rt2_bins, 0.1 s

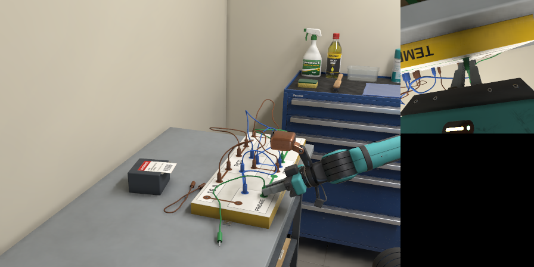R 481 -68 62, 84 -30 -46, 34 94 0, 12. Base. Camera 721 1123 703, -3 -93 -35, -100 4 -1

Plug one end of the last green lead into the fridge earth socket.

0 128 128 128 128 128 128 255 128 128 128
